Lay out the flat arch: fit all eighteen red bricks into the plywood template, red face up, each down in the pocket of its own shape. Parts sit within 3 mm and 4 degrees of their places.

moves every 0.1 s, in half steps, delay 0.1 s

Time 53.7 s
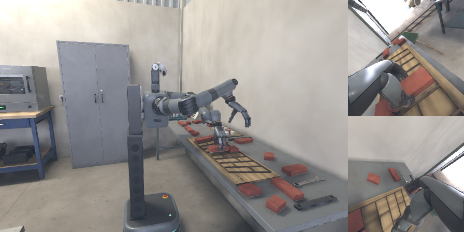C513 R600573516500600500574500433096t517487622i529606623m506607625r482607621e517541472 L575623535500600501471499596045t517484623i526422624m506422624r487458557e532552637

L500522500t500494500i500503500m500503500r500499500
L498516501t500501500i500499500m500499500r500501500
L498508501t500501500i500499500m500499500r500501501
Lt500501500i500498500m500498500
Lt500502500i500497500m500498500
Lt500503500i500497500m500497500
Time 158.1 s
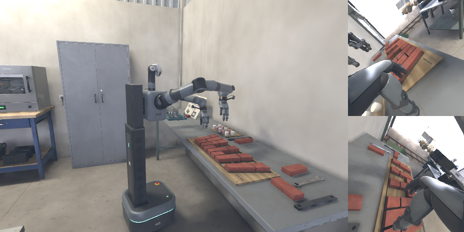C513 R597583589499600500482499402083t517497624i528596625m506597625r487540567e539520556 L563612631500600500483500599087t517505624i528402625m506401624r487460567e497556717

B500500450
L501500502 B500500456
R501498502 B500500462
R501498504 L499500503 B500500469
B500500476
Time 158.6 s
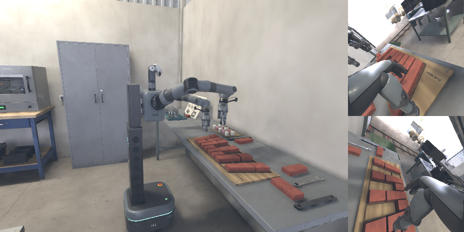C513 R588583560499600500464500407083t517497624i528596625m506597625r487540567e524520539 L561612608500600500501500600087t517505624i528402625m506401624r487460567e512556704

B500500483
R499500504 L501498504 B500500489
hold
R501500502
hold
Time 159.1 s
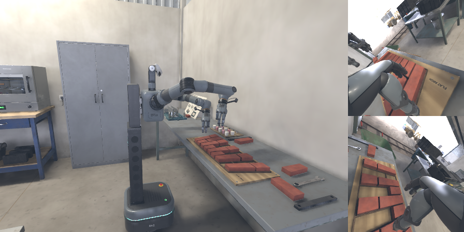C513 R583583552499600500459499409083t517497624i528596625m506597625r487540567e519520535 L560612601500600500507500600087t517505624i528402625m506401624r487460567e517556700

hold
hold
L500470500
L500442506500498500500
L499434534500484500500
